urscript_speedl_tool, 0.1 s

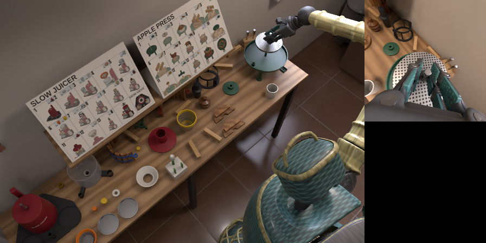R 384 1327 1251, -59 78 20, 31 0 95, 22. Base. Camera 2323, -5 87 50, 100 5 0

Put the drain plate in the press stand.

speedl(in_tool([-0.089, -0.001, 0.112, 0.00, 0.00, 0.00]), a=5)
rq_move(234)
set_base([0.000, 0.000, 0.00])
